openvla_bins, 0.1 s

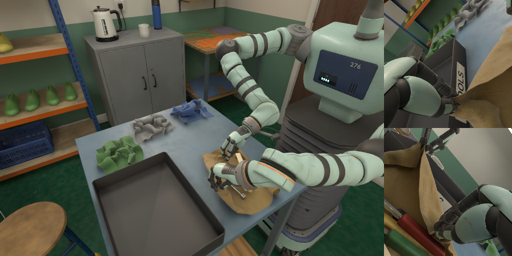R 120 97 723, -37 85 37, -77 -7 -63, 0, tips 12 36 105, 18 40 105, 2 40 106. L 72 159 582, -14 72 68, 82 46 -33, 0, tips 10 -34 105, 18 -39 105, 4 -40 106. Base. Camera 576, -1 -80 -60

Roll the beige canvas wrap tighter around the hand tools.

122 124 125 131 127 121 0 128 128 128 128 128 128 128 128 128 128 128 128 128 128 128 0 128 128 128 128 128 128 128 128 128 128 128 128
